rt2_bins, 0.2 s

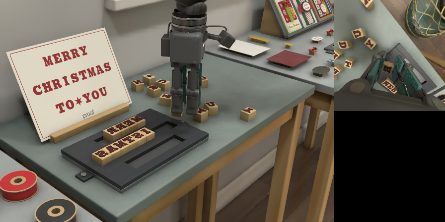R 571 142 833, -1 -1 -100, -81 58 0, 27. Camera -105 499 1195, 81 -38 -45, -41 -91 2

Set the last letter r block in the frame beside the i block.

0 129 140 128 128 129 191 255
